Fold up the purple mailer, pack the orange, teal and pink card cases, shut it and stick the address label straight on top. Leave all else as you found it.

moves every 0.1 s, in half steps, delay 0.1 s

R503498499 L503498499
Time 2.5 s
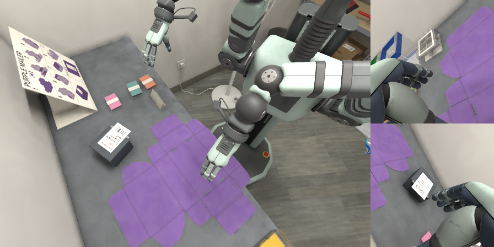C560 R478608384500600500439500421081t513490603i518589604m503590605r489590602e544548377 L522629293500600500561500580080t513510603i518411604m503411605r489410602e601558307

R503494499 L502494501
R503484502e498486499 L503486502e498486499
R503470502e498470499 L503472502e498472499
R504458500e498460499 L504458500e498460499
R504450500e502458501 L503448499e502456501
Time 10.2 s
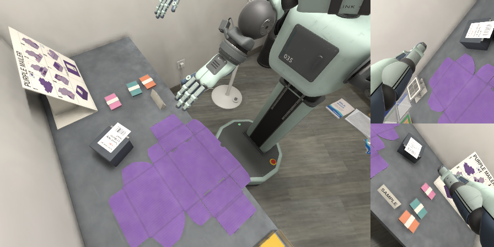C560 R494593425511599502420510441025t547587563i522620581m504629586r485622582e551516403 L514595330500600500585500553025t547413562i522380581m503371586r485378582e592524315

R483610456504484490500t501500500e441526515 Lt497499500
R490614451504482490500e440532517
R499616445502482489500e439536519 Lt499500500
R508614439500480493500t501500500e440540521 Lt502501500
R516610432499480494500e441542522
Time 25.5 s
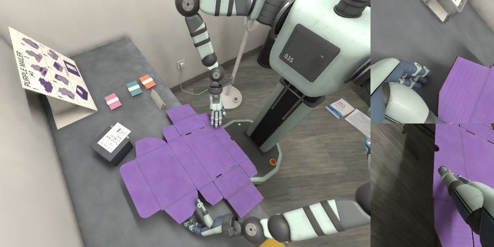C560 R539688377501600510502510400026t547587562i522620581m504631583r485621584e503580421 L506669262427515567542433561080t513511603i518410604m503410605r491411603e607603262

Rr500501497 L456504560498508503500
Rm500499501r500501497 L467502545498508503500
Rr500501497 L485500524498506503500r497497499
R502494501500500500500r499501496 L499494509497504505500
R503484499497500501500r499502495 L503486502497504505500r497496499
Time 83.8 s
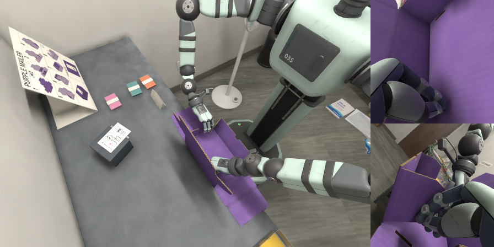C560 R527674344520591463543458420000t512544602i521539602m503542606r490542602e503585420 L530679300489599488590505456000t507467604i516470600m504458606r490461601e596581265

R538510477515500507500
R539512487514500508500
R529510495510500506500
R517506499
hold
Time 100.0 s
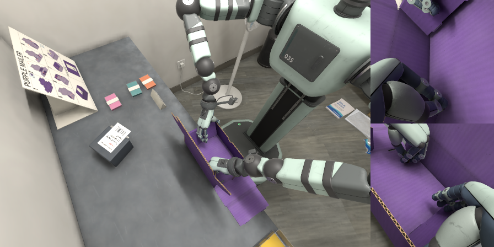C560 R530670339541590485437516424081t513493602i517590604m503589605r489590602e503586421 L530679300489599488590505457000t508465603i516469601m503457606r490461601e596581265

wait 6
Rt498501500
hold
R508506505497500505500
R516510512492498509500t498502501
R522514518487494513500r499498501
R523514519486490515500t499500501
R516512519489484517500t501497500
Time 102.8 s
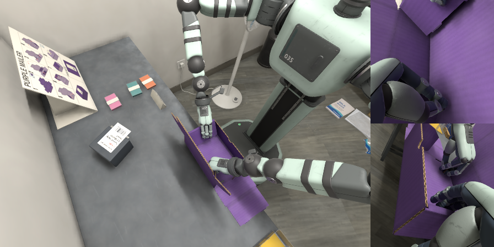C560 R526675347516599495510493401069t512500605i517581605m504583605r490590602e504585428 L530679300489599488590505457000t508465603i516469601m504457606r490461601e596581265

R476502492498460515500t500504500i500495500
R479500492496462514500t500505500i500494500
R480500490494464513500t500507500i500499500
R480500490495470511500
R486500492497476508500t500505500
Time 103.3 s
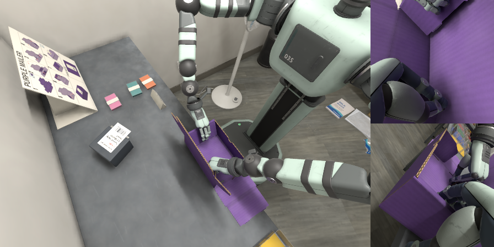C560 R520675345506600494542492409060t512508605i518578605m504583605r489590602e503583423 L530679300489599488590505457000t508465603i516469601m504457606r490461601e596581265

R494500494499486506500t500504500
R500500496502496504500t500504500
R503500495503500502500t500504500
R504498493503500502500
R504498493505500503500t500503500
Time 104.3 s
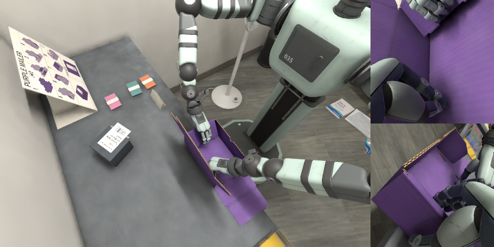C560 R520675342499600501550501413052t513516605i517579605m504583605r489590602e504580415 L530679300490599489590504457000t508465603i516469601m504457606r490461601e596581265

R504506498508500505500t500502500 L498496499505500492500
R503506499507500504500 L496494500504500493500e496498502
R502508501505500503500t500502500 L496494500i500500499m500512495e500500500
R502508501
R501508503t500502500
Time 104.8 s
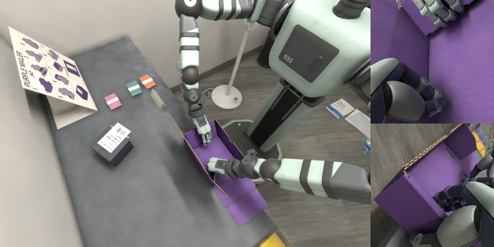C560 R520677341496600507550508414050t513519605i517579605m504583605r489590602e504579410 L530678299495600492590501456000t508465603i516469600m501456607r489460602e596580265

R501506503498500499500t500502500
R500504504497500498500t501509498i500491501m500495501r500498501 Li500499501m504512493
R499504506495500497500t502525491i500481500m500490500r500495501
R499502506495500497500t504537481i500471498m500485499r500493502
R500498504492500495500t504534482i499474497
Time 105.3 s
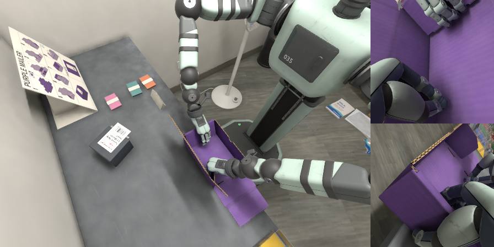C560 R519678342497600505550506413034t513527603i518571606m504576605r489587603e504581412 L529678299495600492590501457000t508465603i516469601m501457607r489460602e596579265

R502494501490500496500t504531483i499476494m500487498r500496501
R502496501492500497500t503529484i499474493m500490498
R502496497495500497500t503528484i500473492m500490498
R503494495495500497500t503528484i500476492m500492498r500499500 Lt506485494i500501500m504513493
Rt503526485m500494499
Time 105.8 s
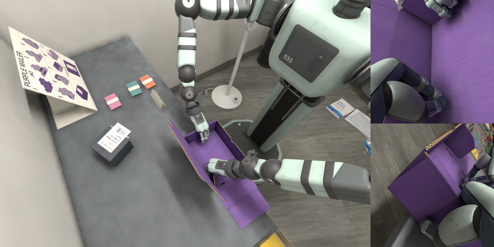C560 R519678344501600500549499413007t514539599i518557604m504560603r490582604e503582416 L529678298495599491590501457000t508465603i516468601m501457607r490461602e596579265

R504494493496498500500t503526485
Rt503527484i499483494m500497500r500499500
Rt503527483
Ri499482493m500496499
Ri499481493r500499499
R503496492t502525483
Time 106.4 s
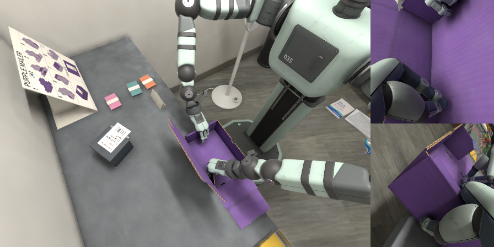C560 R519678344501600498550498413004t514541601i517557604m504558603r490581604e503582417 L529678298495599491590501457000t508465603i516469601m501457607r490461601e596579265

R499494490495500504500r500499499 Lm504514492r500501500
R497490486491502511500r500497500
R493486484487502518500m500495498r500496500
R490486482486502519500
R491486480486502522500t503525484r500496500
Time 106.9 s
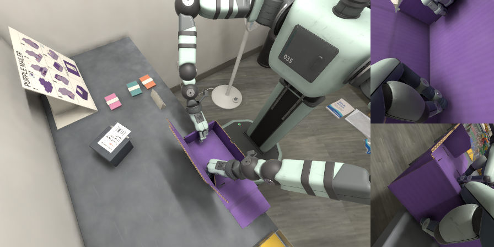C560 R517677343493599493549498413004t513541601i517556604m503558603r490577603e503582418 L529678298495599491590501457000t507466603i516469601m502458607r490462602e596579265

R494486482486502522500r500496499
R500488486485500521500
R505490489485500521500r500495499 Lt505484494r500501499
R507492493486502522500t503527482r500494499
R507492493486502522500i500484494r500493500e500514512
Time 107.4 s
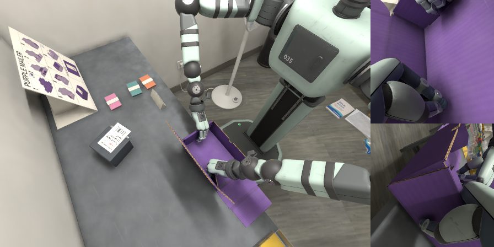C560 R515676341475595483549498413005t513539602i517555604m503558603r490571602e503582421 L529678298495599491590501457000t507466604i516469601m502458607r490462601e596579265

R505492492486500519500r500493500
R505492492489500514500r500494500 Lr500499501
R504492493492500509500r500494499
Rr500494499
Rt503529481r500494499
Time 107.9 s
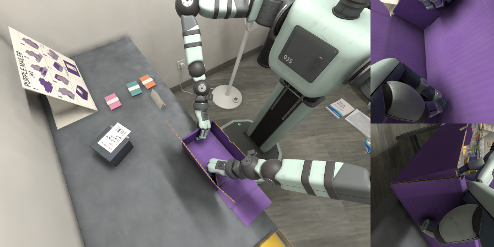C560 R515676341464591479548498412005t513538603i517554604m503557603r490560601e503585423 L529678298495599491590501457000t507466604i516469601m502458607r490462602e596579265

Ri500486494
Rt502526483i500487495
Rt501520489i500491497m500499499r500498500
Rt500515492i500495498m500501499
Rt499512495i500497499m500502500r500499500
Rt499510495i500499499
Rt499510496m500504503 Lr500501500
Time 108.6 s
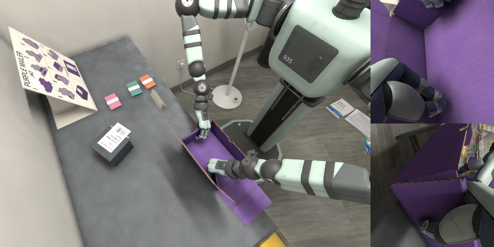C560 R515676341464591478548498412006t513537603i518553604m503557602r490558601e504585423 L529678298495599491590501457000t508466604i516469601m502458607r490462602e596579265

Rt500514495i500497500m500501502
Rt500514495i500497500
Rt500513495
R504494493497498501500i500499500 Lt504484494r500501499
hold
Ri500498499
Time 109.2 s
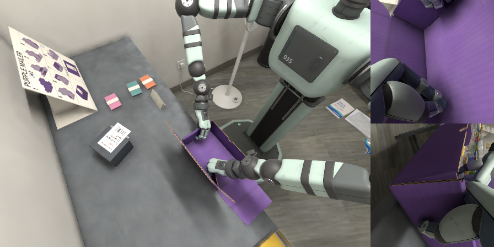C560 R515676341463590477549498413008t513536604i518553604m503559604r490558601e504585424 L529678298495599491590501457000t508466604i516469601m502458607r490463601e596579265

hold
hold
R503498492i500499500
R499504490m500501500
R499506490
R499506490t500512495i500499500 Lr500499501
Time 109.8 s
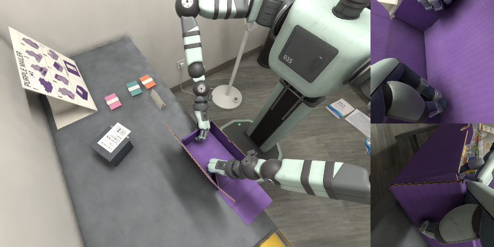C560 R514677340463590477548498413009t513536604i518553604m503560604r490558601e503586423 L530678298495599491590501457000t508466604i516469601m502458607r490463601e596579265

R499508490
R499508490
R498510492 Lr501502499
R496514491
R496518491i500499499
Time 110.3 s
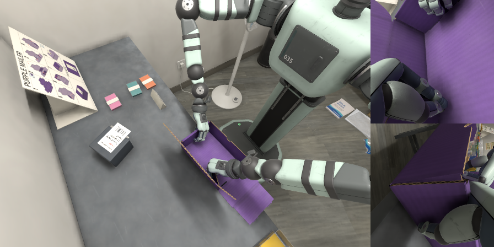C560 R514679340463590476549497413009t511535604i518553604m503560604r490558601e503587422 L530678298495599491590501457000t508466604i516469601m502458607r490463601e596579265

R495520492t503514494i500498499
Rt503515494 Lr499500500
R496518495
R496516495
hold
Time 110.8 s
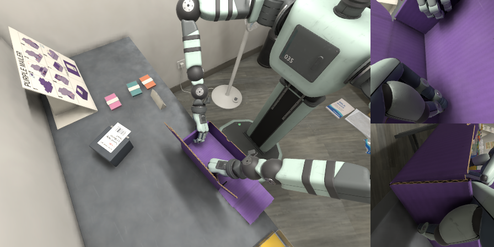C560 R513680339463590477548497412009t511534604i518552603m503560604r490558601e503588421 L530678298495599491590501457000t507466604i516469601m502458607r490464601e596580265

Rt503513495 Lt503486495m503511493
R498512496t501506498 Lt501494498m501505497
R499506497t500499500i500501500 L499498509t500501500m501500500
R503500499m500501500r500501500 Li500499500m501499500r500499500
R504492500i500502500m500502500r500502500 L503496507t501501500r500498500
R505482503498498499500t500500499 L507490504i500497501m500499499
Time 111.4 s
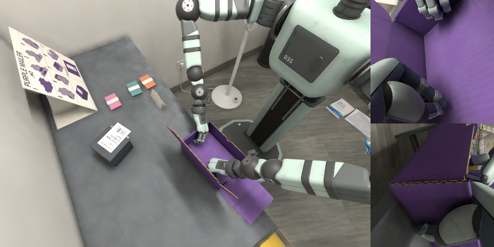C560 R513679339463590477549497413012t511531604i518552603m503560604r490558601e503587421 L530678299495600492590501457000t506468604i516470600m502457607r489464601e596580265

R508472503499496497500t500499499i500503500m500503500r500503500 L511482502499500502500t501501500i500496502m500498499r500497500
R510460504504490490500t500494499i500507501m500506500r500506500 L517466499497498505500t502505500i500489503m500493499r500492500
R508454505510486485500t501485500i500512502m500510501r500510501 L522450495496498510500t504509500i500481504m500488498r499484502
R504452505513486480500t501483500i500512502m500509501r500509501 L526438488496498514500t505512501i501480504m501489499r500483501
R503452502514488478500t501488501 L528434485498498515500t504512500i501480502m501490499r501490500
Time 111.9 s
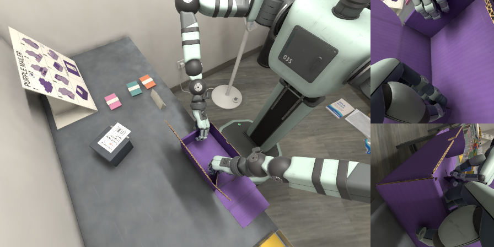C560 R515671340473594479555497416031t511522604i518562605m503569605r490566602e504578422 L533669298490599490590505457008t509474604i516458603m502448605r489452602e604573262

R499452497514494478500t501494500i500503500m500501500r500501500 L532442482500500514500t503512500i501483501m501491500r501489499
R494454491513500480500m500499500r500499500 L538454477503502514500t502512500i501485500m501490500r500489500
R493460489513504480500i500499500m500498500r500498500 L548466464508510514500t501512500i500486500m501489500r500488501e597510476
R494464487513508482500i500498500m500497500r500497500 L560474450514518516500t500512500i500487500m500489500r500487500e620520478
R501472484511514486500m500497500r500497500 L570482440518524516500t500512500i500488500m500489500r500487500e628528488
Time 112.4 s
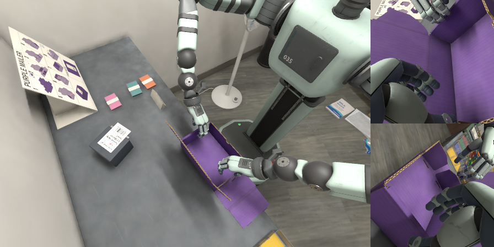C560 R514660339491599489556495417043t512513604i518567605m503571605r490569602e505571420 L542657293478597492588517456042t512490604i518435605m503434605r489436602e622570257

R509478482509524489500i500499500m500497500 L575488436518524516500t500512500i500488500m500488500r500487500
R517484480505532492500m500497500 L574498445519518514500t501512499i500489500m500488500r500488500
R520490475504538493500m500497500e498506487 L571510455519510512500t500510499i500490500m500488500r500488500
R522498469504544498500e497510482 L567524461519506512500i500493500m500490500r500490500
R524506465501548503500e501508465 L564538465519504512500i500494499
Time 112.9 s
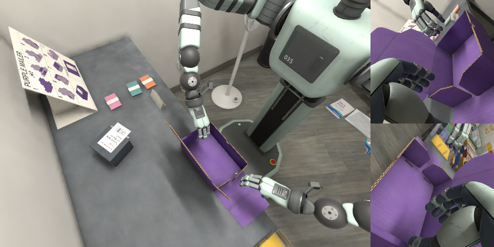C560 R517655333500600497534497406040t513513604i518565605m503567605r490566602e505569416 L560656278464592513576537446078t513508604i518417605m503417605r490417603e652579257

R524516461500548507500e503508450 L564548469518502509500
R523524460500548507500 L564552474518500509500
R517530468500538507500 L560552483516500512500
R511536483501522506500 L556550493515498514500
R503542495501510503500 L552542507512496515500
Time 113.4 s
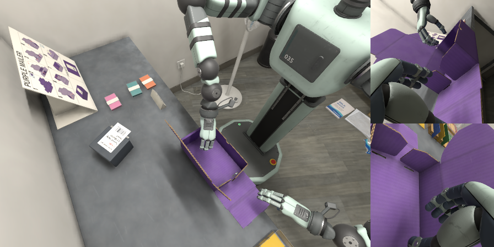C560 R523660323494600500493499400040t513513604i518565605m503566605r490566602e506572403 L577668270455585529570553452080t512510603i518411604m503411605r489410603e656587258

R499550502 L553536521511494516500
R501554503 L555534529512490519500
R501552503 L555532532512486519500
R501548503 L554532534512484519500
R502538501 L549534535510484518500
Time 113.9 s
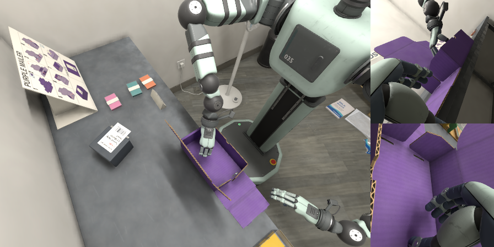C560 R523673322493600501489500401040t513513604i518565605m503566605r490566602e506580398 L591678274441573534564568464080t512510603i518411604m503411605r489410603e655601260

R499528502 L543536534508486514500e514582537
R499522502 L528542522504488509500e523572543
R501516503 L513550510501492506500e517570548
R502514504 L501560503501494503500e507578556
R500516504 L495566497500494500500e501584567
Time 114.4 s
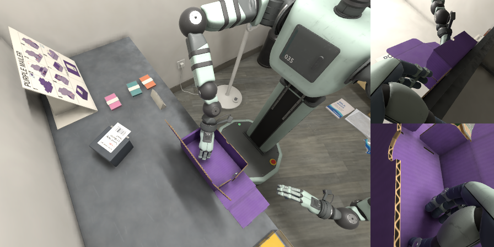C560 R523680322493600500489499401041t512512604i518565605m503566605r490566602e507585396 L599689280429564530559577474080t512510603i518411604m503411605r489410603e658622270

R500516504500500500500 L491552492e496566559
Rt502502501 L487532487499498497500e492542540
Rt502503501i500502501 L475516480e487520518
L465508476498502499500e483510504
L465502476500504500500e483506497
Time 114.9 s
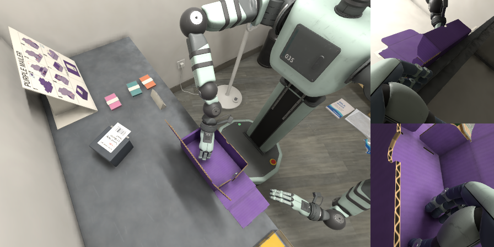C560 R523680321493600500489499401041t512511604i518564605m503566605r490566602e507585396 L595701277429564529560577476080t512510603i518411604m503411605r489410603e656637283

Rt502504500 L471500479500504500500e485502493
Rt503505500i500503500 L482500487e492500495
L493498496
Ri500504500
Rt503505500
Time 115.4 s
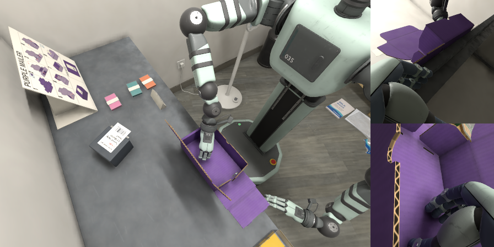C560 R523680321493600500489499401041t512512604i518565605m503566605r490566602e507586396 L590701273430564531559577475080t512510603i518411604m503411605r489410603e654638282

hold
Rt504505500
Rt504506500
L499498502
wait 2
Rt504506500i500504500
Rt505507500
L493498493500504500500
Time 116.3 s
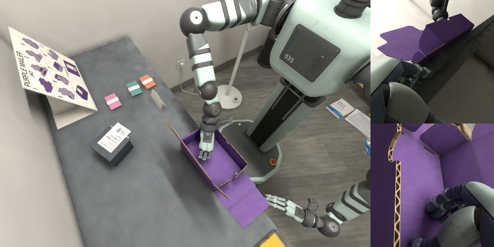C560 R523680321493600500489499401041t512512604i518565605m503566605r490566602e507586396 L590701273430564531559577475080t512510603i518411604m503411605r489410603e654637282

Ri500502500 L482492479500510500500
L477486472500514500500
L479482473498514499500
Ri500500501 L481474481498512499500
Rt504507500 L487464490498510496500
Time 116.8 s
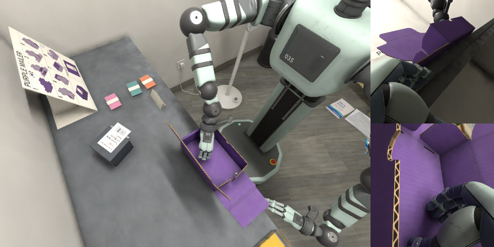C560 R523680321493600501489500401042t513512604i518567605m503566605r490566602e507585396 L586698268433564536557577470080t512510603i518411604m503411605r489410603e649638280

Rt504508500 L490458496496510495500
Ri499500500 L494454499495510497500
Ri500500499 L493452500492512497500e502428447
L490450501489516495500e497416444
Rt505509500i500499500 L487448502487520494500e488412448
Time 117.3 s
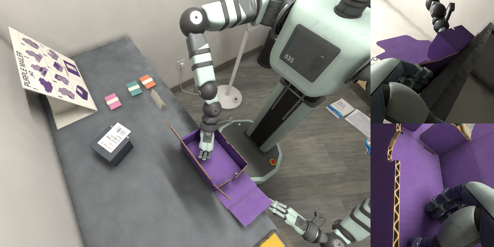C560 R523680321492600500489500401041t512512605i517566605m503566605r490566602e507585396 L584686266439569540555572459080t512510603i518411604m503411606r490410603e648620266

L483446504487522494500
L481448504490522494500m500499499
Ri500499500 L478452505490522494500m500498499
L482466503493516496500
L490482501
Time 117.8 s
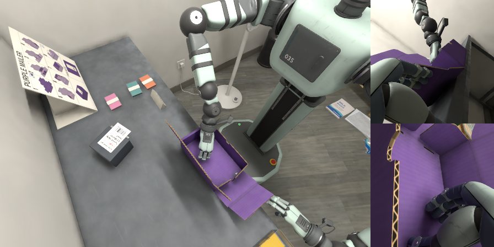C560 R523680321492600501489500401041t513513605i518566605m503566605r490566602e507585396 L579673267451576543549565442080t512511603i518411604m503411605r490410603e643601257

Rt504509499i500499500
Lm500498500
hold
Ri500499500 L489492503498504499500
Rt504510499 L472478504496510495500
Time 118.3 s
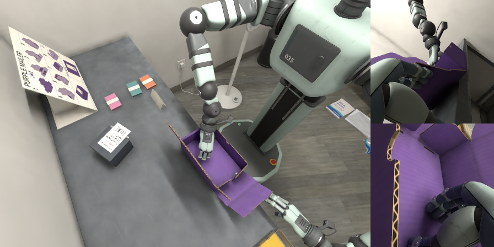C560 R523680321492600501489500401041t513513605i517566605m503566605r490566602e507585396 L579672267452576544549564441080t512511603i518411604m503410605r490410603e643601257

L457464509495514492500
Ri501498500 L448458512495516492500
L444462517499514494500
L440468521503510495500
L441472527506506494500
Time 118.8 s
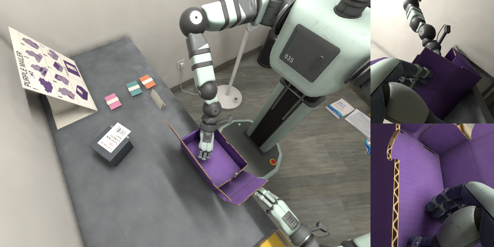C560 R523680322492600501489500401041t513513605i518566605m503566605r490566602e507585396 L565663271462579548544561434080t512511603i518411604m504410605r490410603e632592255

L445476532506504494500
L453482537506504499500
L463488541508502503500m499499500
Rt503511498 L472492541508500505500
L476496539507498504500
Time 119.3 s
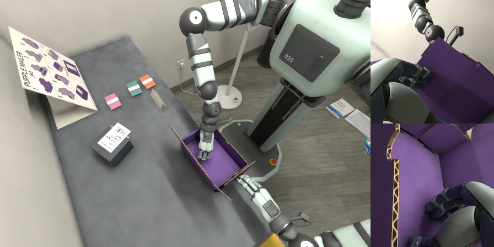C560 R523680322492600501489500401041t513513605i518566605m503566605r490566602e507585396 L553658281464576554542565437080t512511603i518411604m503410605r490410603e624592256

L475500536
Ri500498500 L477502533497500498500
Rt502506500 L481506531492500495500
Rt502504500 L482510529488500493500
Rt501502501i499500500 L484512525486500492500m501497499
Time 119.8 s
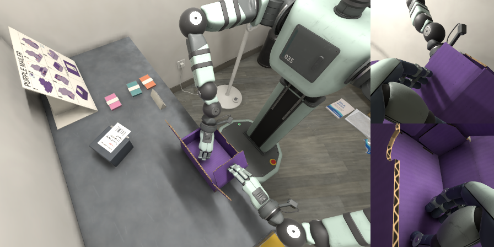C560 R523680321492600499489498401034t514519603i518564605m503566605r490566602e507586396 L548659288465578552544563436080t512511603i518411604m503411605r490410603e620590256

Rt501501501i500500499 L487512520485500490500
Rt501499501i500501500 L492510514488500493500
Rt501498501
Rt501496501
Rt501495501 Lm500500501
